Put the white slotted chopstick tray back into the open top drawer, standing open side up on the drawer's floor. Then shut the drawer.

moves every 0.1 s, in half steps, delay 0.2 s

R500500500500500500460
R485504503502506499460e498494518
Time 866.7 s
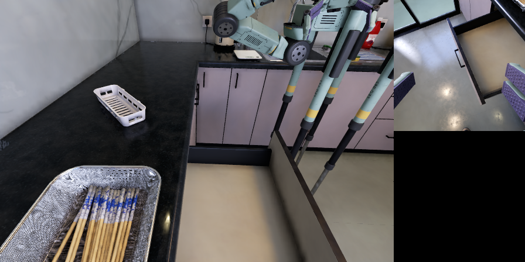C537 R588519382483570430409515537120e528521460

R463508507503514498460e496486550
R438514513504524495460e495490562
R416520516504532495460e492506557
R404524517505538494460e498494570
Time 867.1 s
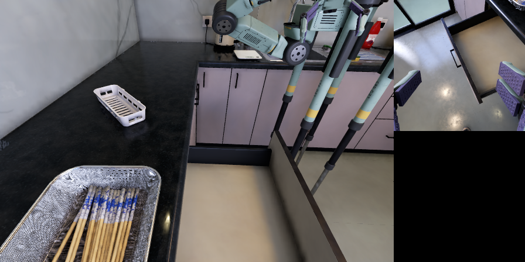C537 R583521383479571432412516544102e528520465

R398524519507542493463e504484578
R397522522507542493500
R395524521505542494500
R396526520505540494500
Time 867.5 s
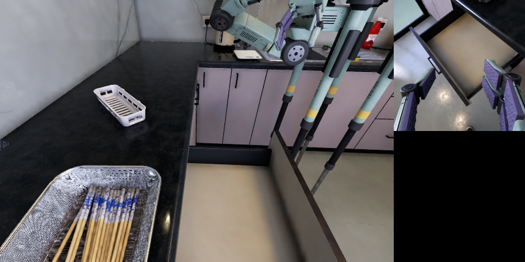C537 R562526387465575444429518568066e527518479

R399524520505540494500e499508526
R399524520504542492500e498508518
R399526520504542492500e500506517
R396526523504542492500e500504514
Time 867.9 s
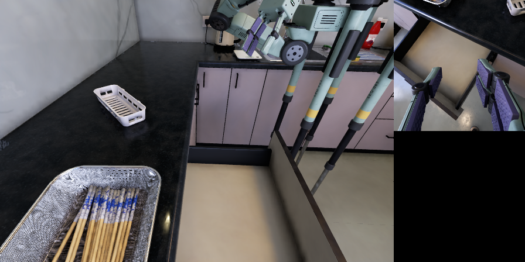C537 R540531391455579459453518587052e528520488

R399524520503540493500e500504507
R396524520501542492500e499504506
R401524519500540490500e498506497
R396524520499542491500e497506492
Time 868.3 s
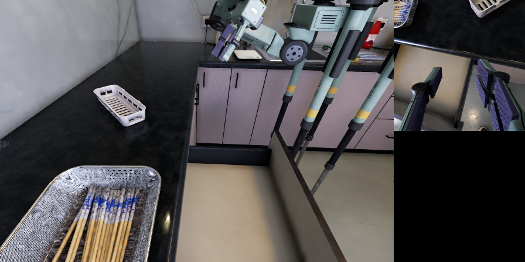C537 R517537396450583476484518597052e527521491

R398524519500542493500e496506488
R401524519500542493500e494506482
R402524518499540491500
R401524517497540492500
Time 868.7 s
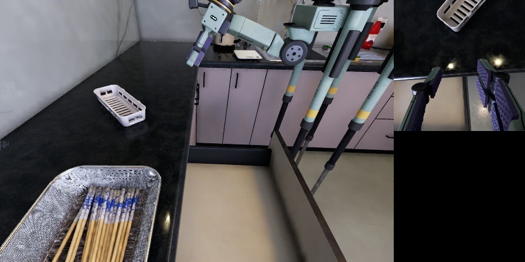C537 R495542400451587492516518597052e527522489

R397526517497542492500
R401528517497540492500
R402530518497540492500
R410530515497538495500
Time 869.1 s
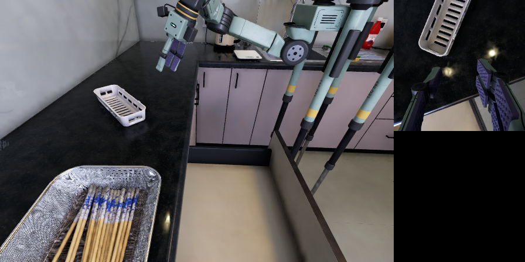C537 R473548404458590505546517587052e526524483

R418530512495534496500
R433526509496528498500
R447520508496522498500
R468512503497512500500
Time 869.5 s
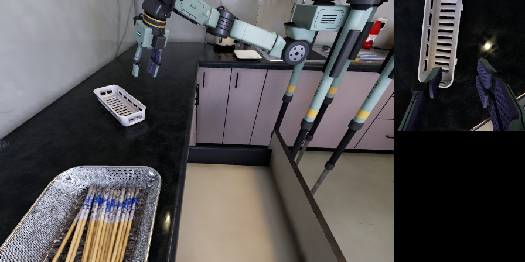C537 R454554408465593513569516570052e525526471

R487504499
hold
hold
R500500497500500500500
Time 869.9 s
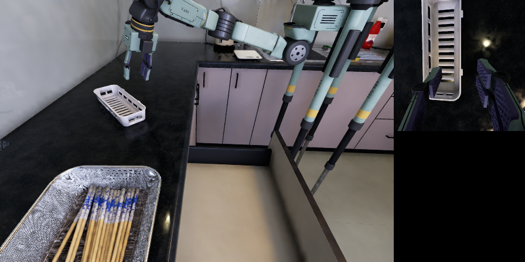C537 R448556409467593514575516564052e525527464

hold
R498504501500500500488
R493520507
R487540512
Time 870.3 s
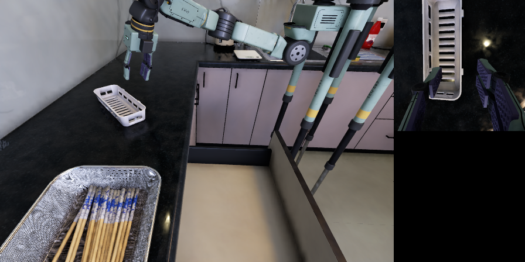C537 R448556409467593514575516565052e525527464

R479560515
R476570517
R474574519
R474570516
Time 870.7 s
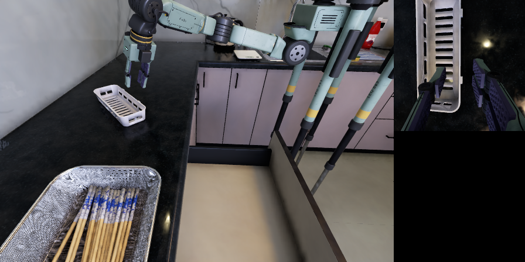C537 R445566412467593515575516565040e524531467

R478562511
R483550507
R487536507
R492522503
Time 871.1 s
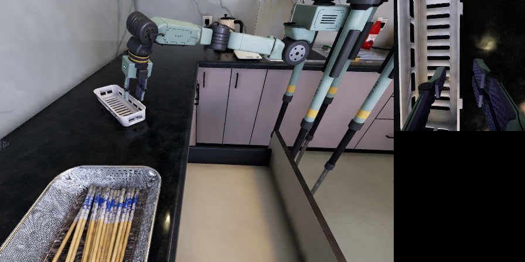C537 R440580415467593514575516564040e522538469

R497512502
hold
hold
R500498500500500500460
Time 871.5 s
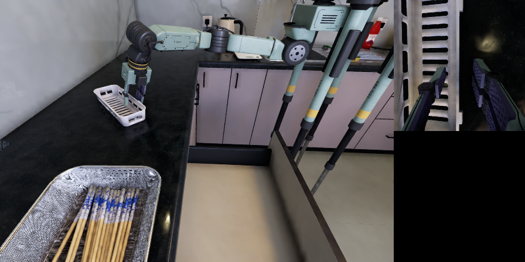C537 R438585415467593514575516565040e522541469

hold
hold
hold
hold
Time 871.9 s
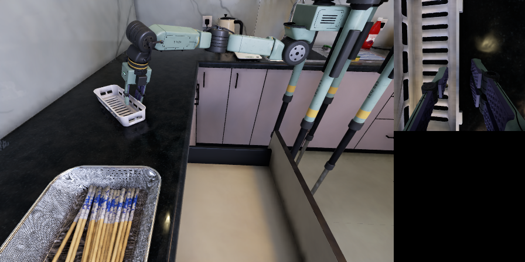C537 R438585415467593514575516565030e522541469

hold
hold
hold
hold
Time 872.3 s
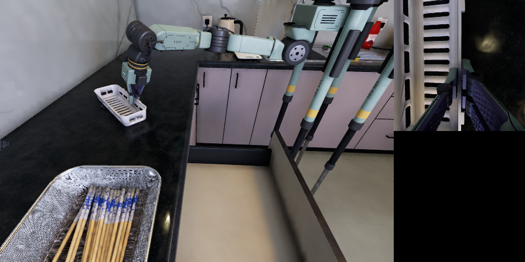C537 R438585415467593514575516565003e522541469

hold
hold
R500488500
R500470500
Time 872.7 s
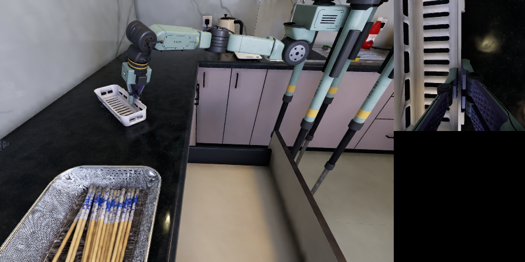C537 R438585415467593514575516565002e522541469

R505450497
R513436493
R522430489
R530436486e507476495
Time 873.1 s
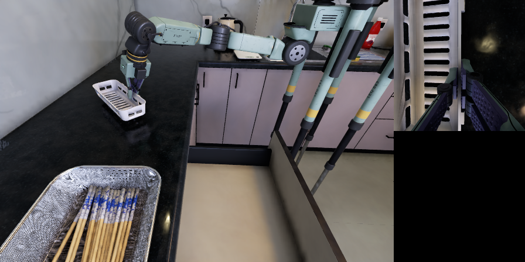C537 R439577415467593514575516565002e522538468

R531446485
R528460487
R519474492
R509490496
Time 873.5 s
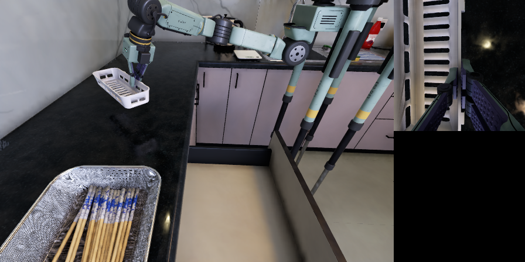C537 R445564412467593514575517565002e524533467

hold
hold
R502500499
R510500490500492500500
R519500479500482500500
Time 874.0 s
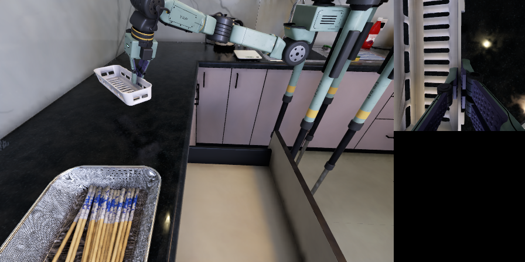C537 R447562411467593514575516565002e524531467

R531500468500474500500
R541500461500466500500
R546500457500464500500
R546500455499462498500
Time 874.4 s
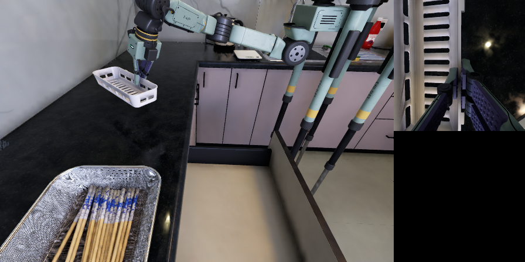C537 R451562407466593511567516573002e524531470

R548500453499462498500
R547498456500462500500
R546498455500462500500
R548500453499462498500
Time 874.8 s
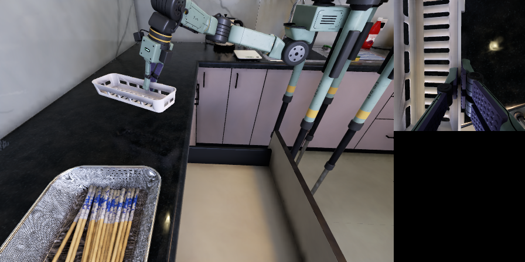C537 R461562398464593501544516588002e523532473

R548500453499462498500
R546500455500462500500
R548500453500460500500
R549500455500462500500
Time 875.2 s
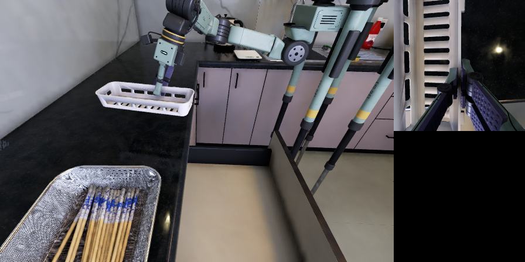C537 R471562388465593491517516597002e523533474

R547500456499462498500
R546500455497462500500
R546500455498462501500
R549498455500462500500
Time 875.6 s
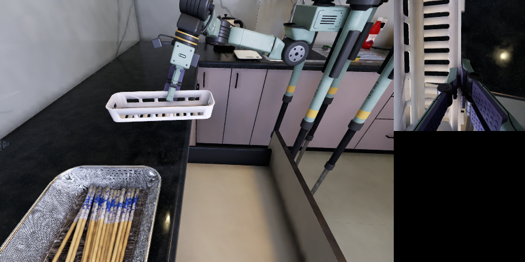C537 R482562378470593481488516598002e523534472

R549498455500462500500
R549500455500462500500
R547500456499462498500
R546500455499462498500e501514470
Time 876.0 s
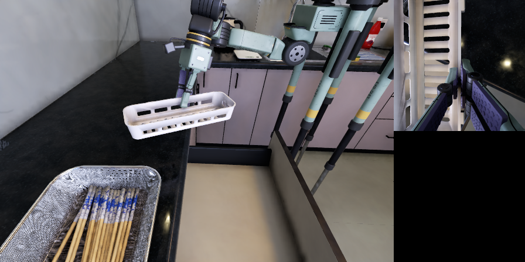C537 R492562368476593473461516590002e523535468

R548500453500462500500e503514466
R549500455500462500500
R549500455500462500500
R547500456497462500500
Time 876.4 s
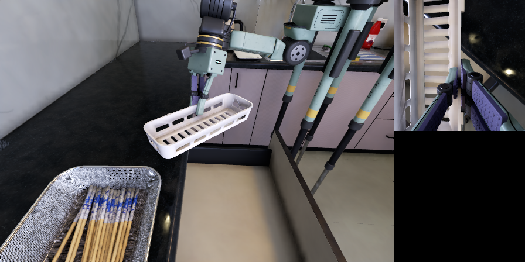C537 R502562359485593467437516576002e523538462

R547504456497462500500
R547508456500462500500
R549516455500462500500
R547526456500464500500
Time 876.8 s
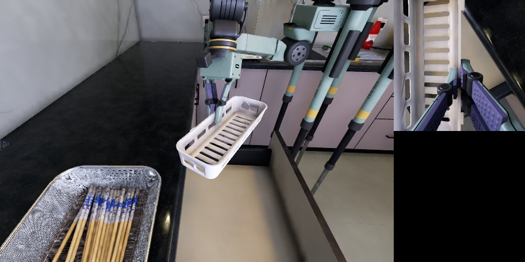C537 R513562349495593464418517554002e525539455

R546540457500464500500
R545556460499464498500
R540580464499468498500
R532598472498474501500
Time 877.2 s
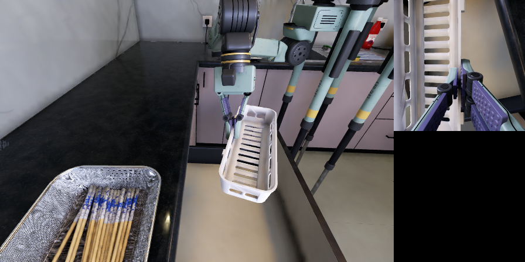C537 R523568340505593465406516529002e527542446

R520606483498484501500
R510608493500492500500
R503610498500496500500e501564504
R503612498499496498500
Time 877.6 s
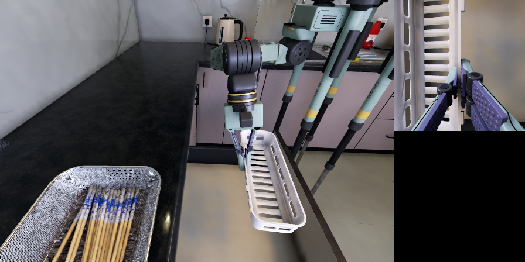C537 R530588333512593466402516510002e528553442

R503606498
R502600499500498500500
R502586499
R502574499500498500500
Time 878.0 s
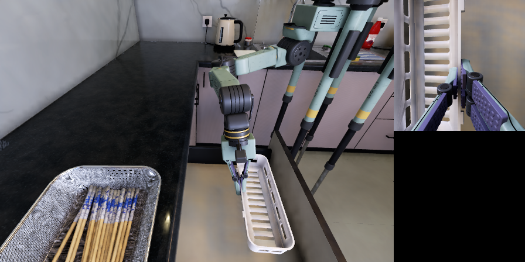C537 R531612333514593466402517507002e529566443

R502554499
R500540500
R500526500
R500520500
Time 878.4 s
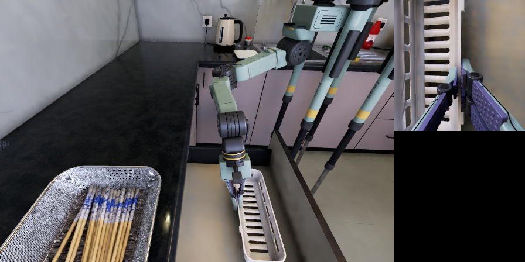C537 R532628332514593467402517506002e530574443

hold
hold
R500504500500500500516
hold
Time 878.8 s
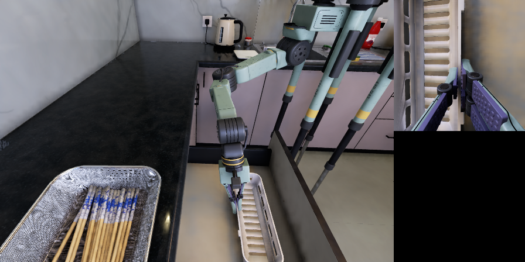C537 R532632332514593466402517506002e531576443

hold
hold
hold
hold
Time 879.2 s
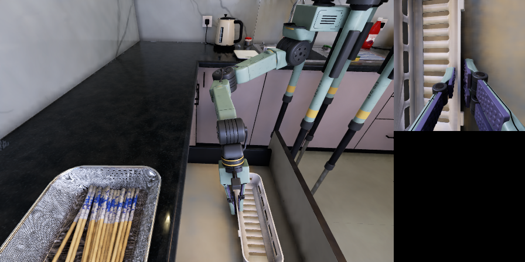C537 R532633332514593467402517506016e531576443

R498496501
R497482507
R495464511
R496444515501500502500
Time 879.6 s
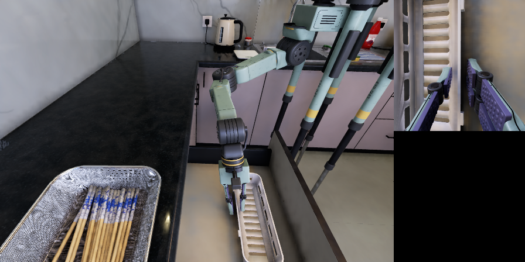C537 R532633332514593466402517506022e531576443

R503428518501500504500
R526418516504502512500e489458508
R549418514508506519500
R566418510509508523500
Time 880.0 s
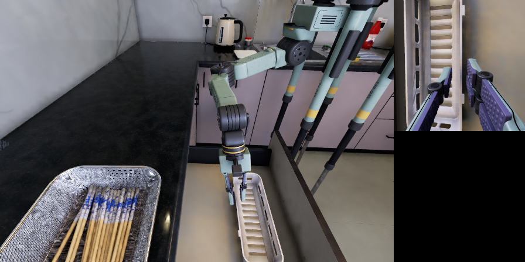C537 R531621335512593466401515506022e528570446

R570424509509508526500
R579432510510508527500
R585444513511510529500
R593458517510510532500
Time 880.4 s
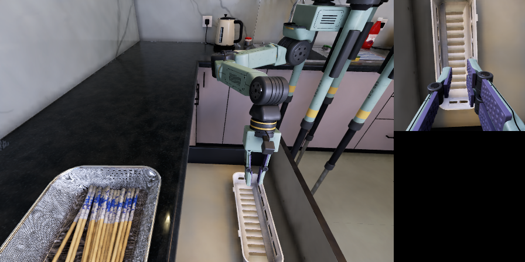C537 R544604338495596471401498512022e528557443

R597470519512510533500
R603482520513510532500e558440419
R603492520513510532500e574418418
R596504520512510533500e585422420
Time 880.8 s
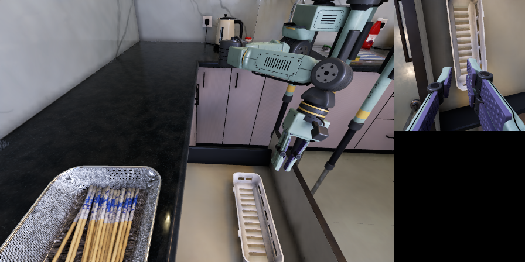C537 R563594342470593480405474518022e534544431

R591514521512510533500e599444415
R577536519512512533500e599472419
R558556515510512532500e598490427
R531574512510508527500e583510441
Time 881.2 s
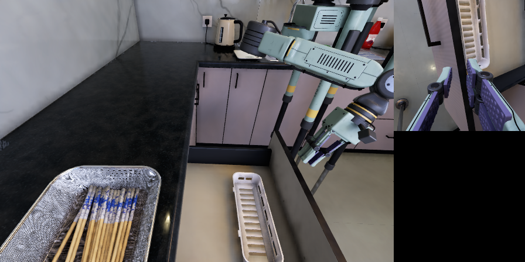C537 R584595346447584490417449522022e552529413

R509580506509506523500e562530453
R495578503507506517500e550528464
R491564501504504512500e539522475
R491548501501502509500e523524484
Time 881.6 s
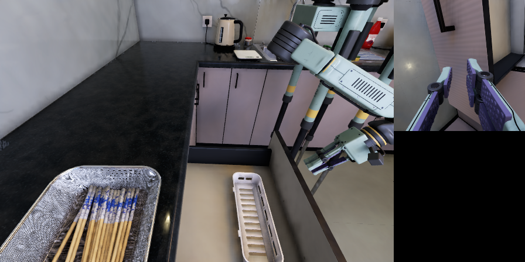C537 R592609349429570501432431523022e570531400

R494536502502502506500e516520488
R497520500e507510495
R500506500e499508498
Re496504501
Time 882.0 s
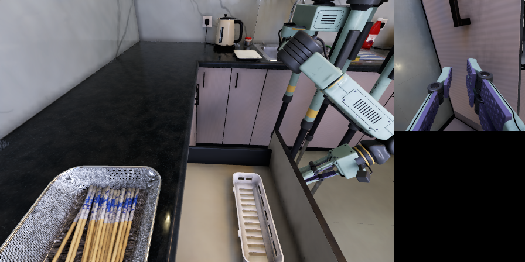C537 R590621349424564504438425523022e576535396

hold
R497500500500500500478
R484500502
R470500502
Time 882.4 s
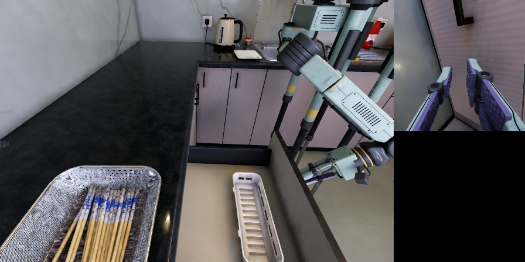C537 R590621349424564505438425523022e576536396

R462500502
R460498502
R455500503
R449500504
